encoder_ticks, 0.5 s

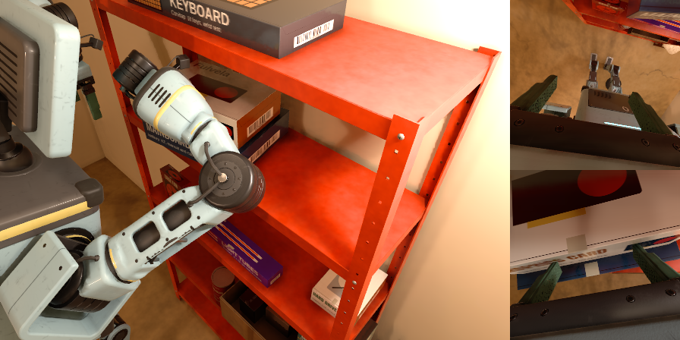R joints 133 29 -75 112 -90 97 -106, 425 -73 1324, 59 11 -80, 18 -98 0, 110. L joints 157 38 -91 113 -38 101 -100, 258 144 1337, 0 0 -100, 0 -100 0, 110. Torso joints 493. Camera -6 -733 1822, 53 53 -66, 70 -71 -1
3562,2377,1194,3323,1018,3151,843,110,3840,2480,1009,3337,1620,3198,913,110,493

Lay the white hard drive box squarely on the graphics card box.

3531,2498,1245,3461,1051,3121,899,110,3840,2478,1009,3336,1620,3198,913,110,493
